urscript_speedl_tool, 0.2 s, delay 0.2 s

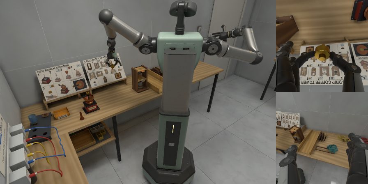R 685 429 1648, -71 35 61, 63 -6 77, 126, tips 0 -75 145, 23 74 147, 0 74 147, -23 74 147. L -264 620 1523, -9 96 25, -93 1 -37, 33, tips 0 27 144, 23 -78 145, 0 -24 145, -23 -79 144. Base. Camera 997, -2 52 85, 100 3 0

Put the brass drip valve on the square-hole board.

speedl(in_tool([0.000, -0.001, -0.003, 0.00, 0.00, 0.00]), a=5) # right
rq_move(0) # right
set_thumb([0.000, 0.000, 0.000]) # right
set_index([0.000, 0.000, 0.000]) # right
set_middle([0.000, 0.000, 0.000]) # right
set_ring([0.000, 0.000, 0.000]) # right
speedl(in_tool([0.002, 0.000, -0.002, 0.00, 0.00, 0.00]), a=5) # left
rq_move(217) # left
set_thumb([0.000, 0.000, 0.000]) # left
set_index([0.000, 0.000, 0.000]) # left
set_middle([0.000, 0.000, 0.000]) # left
set_ring([0.000, 0.000, 0.000]) # left
set_base([0.036, -0.200, -0.49])
